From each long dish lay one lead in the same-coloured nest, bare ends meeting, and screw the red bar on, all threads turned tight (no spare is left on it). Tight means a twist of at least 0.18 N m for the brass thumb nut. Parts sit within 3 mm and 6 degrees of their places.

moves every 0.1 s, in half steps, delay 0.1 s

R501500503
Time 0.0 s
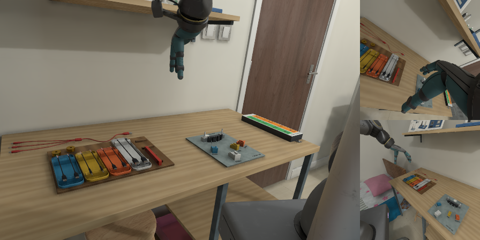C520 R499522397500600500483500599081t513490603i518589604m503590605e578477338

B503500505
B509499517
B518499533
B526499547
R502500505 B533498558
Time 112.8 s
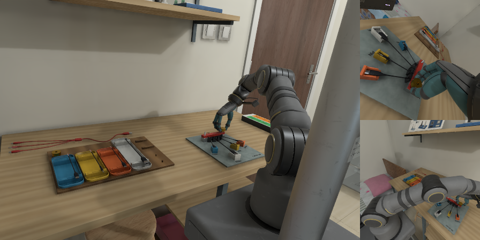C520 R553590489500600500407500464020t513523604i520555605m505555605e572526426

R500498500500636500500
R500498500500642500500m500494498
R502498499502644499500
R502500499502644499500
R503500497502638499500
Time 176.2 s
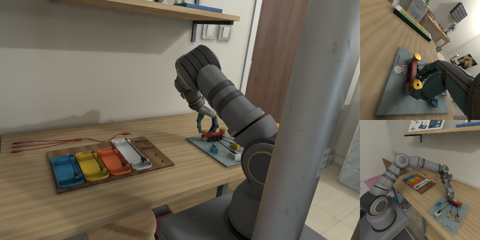C520 R533590477499600501598501520029t513518605i520560605m505560605e512519396

R497502497500352497500
R497504497499356498500
R497502497500368500500
R499500498501382502500
R498496501503400500500
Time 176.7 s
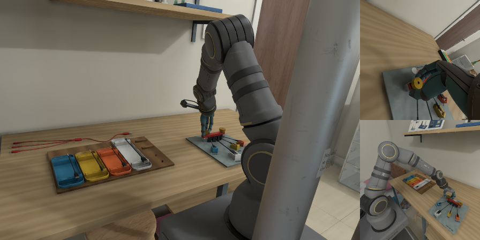C520 R533591476500600498537501593030t513518605i520560605m505560605e525501386

R501494504503414500500i500501500
R501494504503424500500
R501494504501430502500
R501494504501430502500
R501494504500426503500
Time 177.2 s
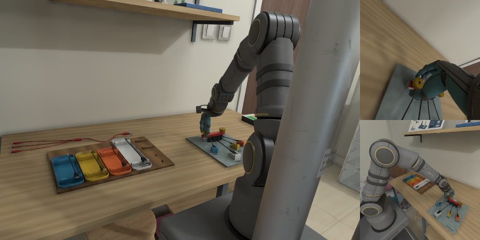C520 R533591475502600499479501598030t513518605i520561605m505560605e549497388

R501494504500418503500
R501492504500408506500e625556533
R501490504500390506500
R501492504500374506500
R502494506501362504500
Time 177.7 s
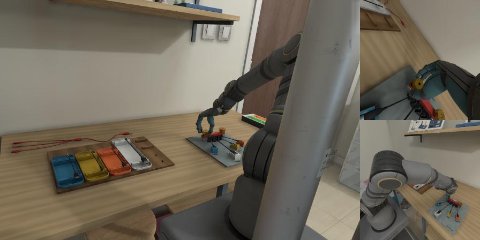C520 R532591476502600500425502566030t513518605i520561605m505560605e572505394

R504496505500358503500
R504500502500356503500
R503502500498354501500
R503502497497354500500
R502502499499360498500
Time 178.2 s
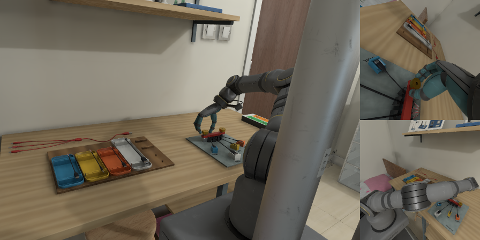C520 R533590477500600501407500463030t513518605i520561605m505560605e574531414

R500502497499396498500
R499500496497440500500
R499500496499474498500
hold
hold
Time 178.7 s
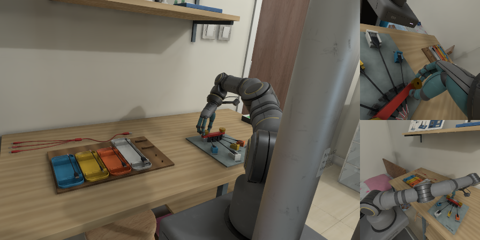C520 R533590476500600501433500426030t513518605i520561605m505560605e561541421

hold
R500498500499502498500t500506500i500495500m500495500
R497498500499504498500
R497498500499508498500i500495500m500495500
R497500500500512500500t500500499i500495500m500495500
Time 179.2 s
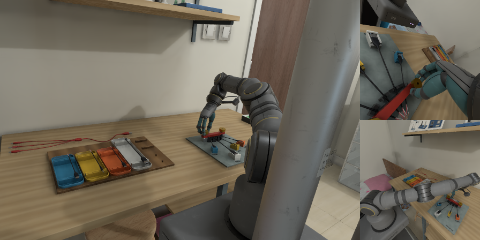C520 R533590476501600500433500426023t513521605i520557605m505556605e560541421

R500500500500520500500i500495500m500495500
R500500500500530500500t500502500i500499500m501500500
R501498502500552500500t501507499i499499499m500499499
R501498502500576500500t501512498i499497499m500497498
R500498500501602502500t502513497i499495499m500495498
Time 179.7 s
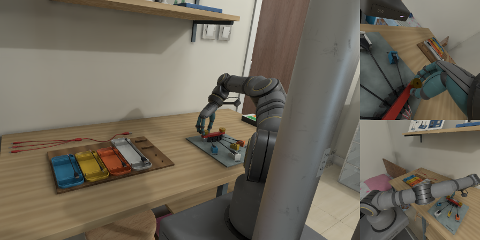C520 R533590476501600500419501442021t512521605i520555605m505555605e566537419

R500498497501622502500i499494498m500495498
R500498497501634502500m500494498e569404412
R500498497500640503500i499494498
R499498498500638503500
R499498498501634502500
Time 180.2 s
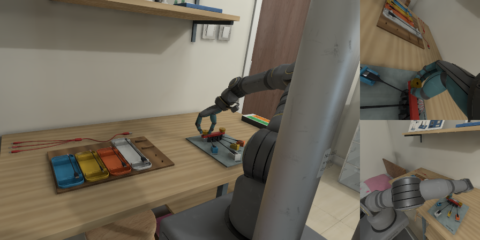C520 R533590476501600500403501524019t512522604i520555605m506554605e581520404

R499500498500622500500
R497500497500608500500
R499498498501592502500
R499498498503578500500t504512497
R499498498503568500500
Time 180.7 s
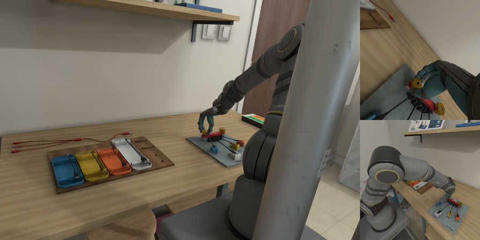C520 R533590476500600499449501586019t511523604i520555605m506554605e568502393

R497498500502560499500
R496498498502554499500
R494498500500552500500
R494498500500552500500
R496498501499552498500
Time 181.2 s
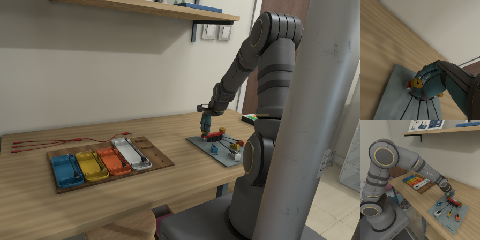C520 R533590476500600500488500599019t512523604i520555605m506554605e550497388

R496498501500554497500
R496498501500556497500
R496498501500562497500
R496498501500570497500
R496496501502586496500
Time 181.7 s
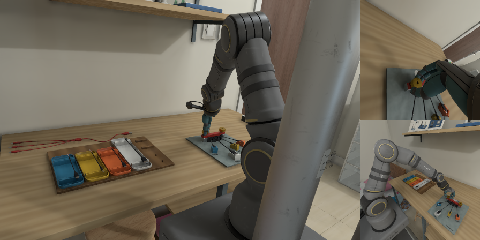C520 R533590476499600499528501596019t512523604i520555605m506554605e533498386

R496496501502602496500
R494496502502618496500
R494496502502626496500
R494496502500632497500
R496496501500634497500
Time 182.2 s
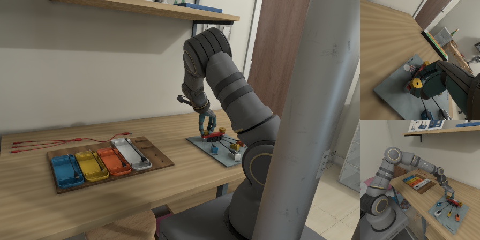C520 R533590476499600500586501550019t512522604i520554605m506553605e515509388

R496498501500636497500t504512497
R496498501499636498500
R496498501499634498500
R497498503497626500500
R497498500497590500500
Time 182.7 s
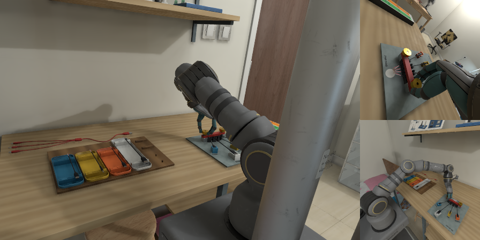C520 R533590476500600501591501459020t512522604i520554605m506554605e514529405

hold
hold
hold
hold
hold
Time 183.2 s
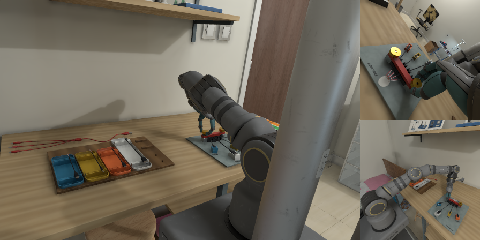C520 R533590476500600500574500433020t512522604i520555605m506554605e522538414

R501500502500500500500
hold
Rt505512497m499494497
hold
R500498500499496498500t503507499i500497500m500496499
R498498501499492498500t500501500i500499500m501500500
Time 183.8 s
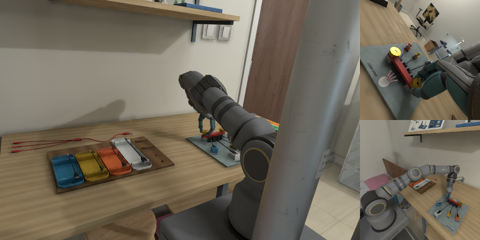C520 R533590476500600501574501433019t513522604i520555605m505553605e522538414

R498498501499480498500t500499500i500501500m501501501
R498498501499460498500t500499500i500502500m500502500
R498498501497432500500t500498500i500503500m500502500
R497498500499400498500t500498500i500503500m500503500
R497498500499374498500t500497500i500503500m500504500
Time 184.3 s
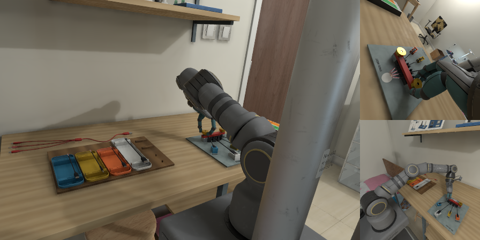C520 R533590476500600500588500453025t512520605i520557606m505557606e518534410

R499498498499360498500
R499498498499354498500m500503500
R497500497499352498500i500501500
R497500497499352498500
R497502497500352500500t501500500
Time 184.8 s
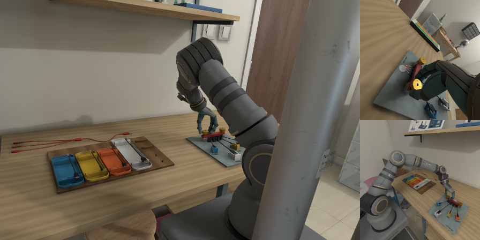C520 R533590476500600500589500545030t512518605i520560606m505561606e512515391

R497504497500358500500
R497502497500372500500
R497498500501388502500
R498494501501406502500
R500494503503418500500
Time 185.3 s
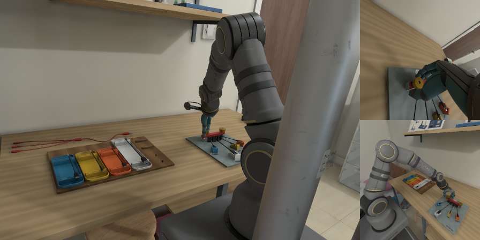C520 R532591475500600498519502598030t513518605i520560606m505561605e531499386

R501494504503424500500
R501494504501428502500
R501494504500428503500
R501494504500422503500
R501492504501414504500e620540529
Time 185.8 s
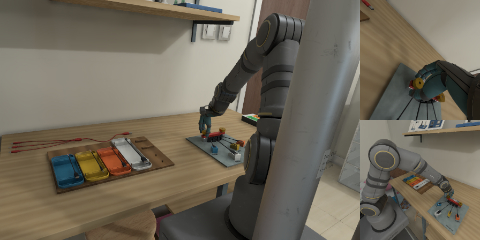C520 R532591475502600499466502594031t513518605i520560606m505561606e554498389

R501492504500400506500
R500492506500382506500
R501494504500368506500
R503496503501360504500
R504498502500356503500
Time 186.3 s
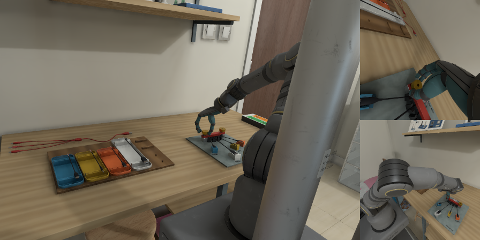C520 R532590476501600500410501544031t513518605i520560606m505561606e576509397

R504500502498354501500
R503502500498354501500
R502504499497354500500
R500504497497372500500
R499502496497412500500
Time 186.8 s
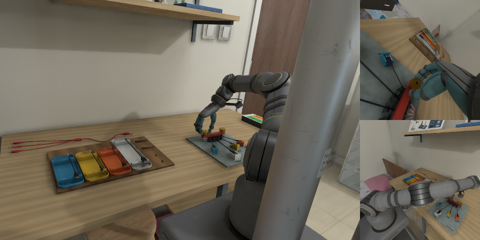C520 R533590477500600501415500447031t513518605i520560606m505561606e571532415

hold
hold
hold
hold
R500500500500502497500t500502500i500497500m500497500
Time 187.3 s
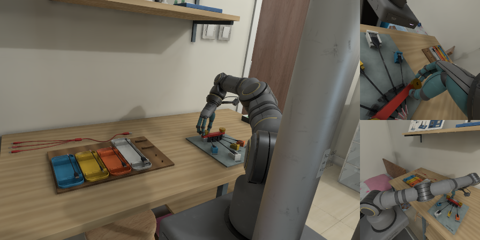C520 R533590476500600500434500425031t513518605i520560606m505561606e560541421

R500502500500504497500t500506500i500494500m500494500
R500502500500508497500
R500500500502512499500t500505500i500494500m500494500
R500500500500520500500t500499500i500494500m500494500
R500500500500530500500i500499500m500496500
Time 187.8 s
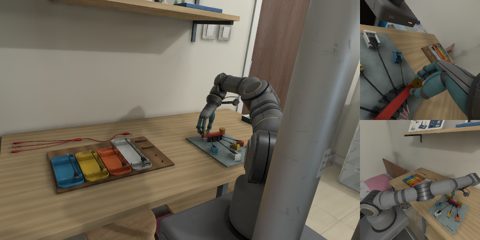C520 R533590476501600500430501428022t513521605i520555606m505555606e561540420

R500500500500552500500t500506499i499497499m500498499
R501500502501576502500t501512497i499496498m500497497
R501498502503604500500t502515496i499494498m500495497
R500498500501622502500t502513497
R499498498501634502500t501510498
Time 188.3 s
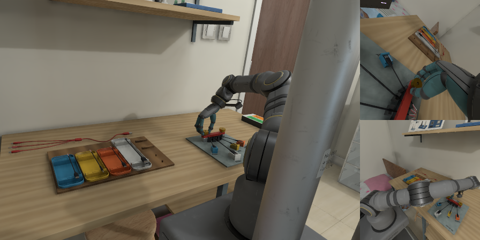C520 R533591476502600500405502467020t513522604i521554606m506555605e572531414

R499498498501638502500t501508498i499495498m499496498
R499498498501638502500i499496499
R502498499501634502500t502511498
R502500499501624502500t502512497i499496499m500496498
R502500499503610500500t502513497m500495498
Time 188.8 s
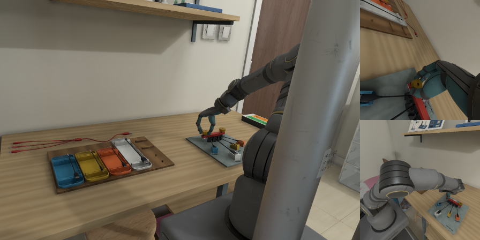C520 R532591476501600499418501557020t512522605i520553605m505554605e576510398

R500500500503594500500t502511497i499495498m500494498
R500498500503580500500m500493498
R500498500503568500500
R500498500502560499500
R500498500500556500500
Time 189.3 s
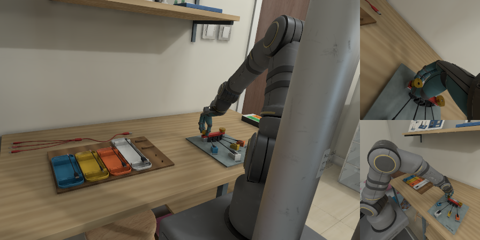C520 R533591476501600500466500594019t512523604i521554605m505555605e558499390

R498498501500552500500
R498498501502542499500
R498498501502530499500
R500498500500522497500
R500498500500518497500
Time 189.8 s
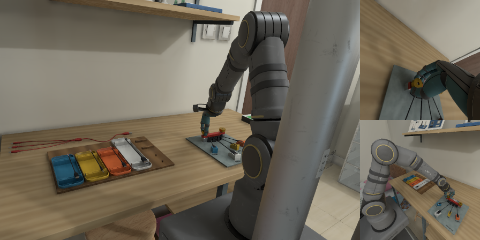C520 R533591476500600500497500600019t513523604i521554605m505555606e543497387

R500498500499518498500t502506499i499495499m500494498
R500498500500518500500t502507499
R500498500500530500500t502508499i499494499m500493498
R500500500500542500500t502510497
R500500500500556497500i498493498m499493497
